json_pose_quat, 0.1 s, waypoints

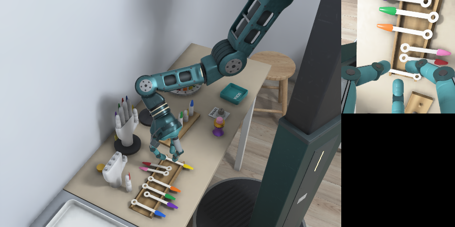R 130 365 100, -19 0 -98, 98 10 -19, 27, tips 0 -22 153, 19 11 153, -19 11 153. Base. Camera -475 801 997, 59 -42 -69, -59 -81 0
{"arm": {"position": [0.130, 0.365, 0.100], "rotation": [0.073, -0.669, -0.737, 0.064], "gripper": 0.027, "thumb": [0.000, -0.022, 0.153], "index": [0.019, 0.011, 0.153], "middle": [-0.019, 0.011, 0.153]}, "base": [0.000, 0.000, 0.000]}

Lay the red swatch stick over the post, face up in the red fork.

{"arm": {"position": [0.131, 0.364, 0.097], "gripper": 0.028}}
